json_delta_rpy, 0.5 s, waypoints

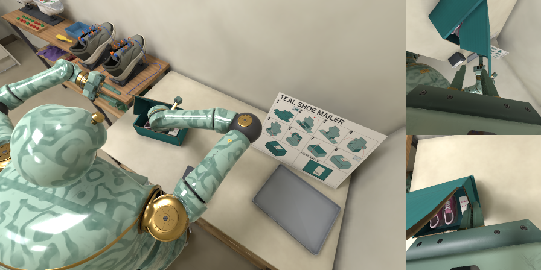R 504 -90 161, 57 0 -82, -2 -100 -1, 2. L 492 190 238, -1 -90 -44, 61 -36 71, 34. Base. Camera 70 -334 840, 50 15 -85, 30 -95 1

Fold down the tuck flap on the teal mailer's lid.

{"right": {"position": {"x": 0.1, "y": 0.0, "z": 0.0}, "rotation": {"roll": 0.2, "pitch": -0.3, "yaw": 0.0}, "grip": 0.00}, "left": {"position": {"x": 6.6, "y": -19.8, "z": 26.3}, "rotation": {"roll": -21.6, "pitch": 16.5, "yaw": 0.9}}, "base": {"forward": 0.2, "left": 0.1, "turn_left": 0.0}}
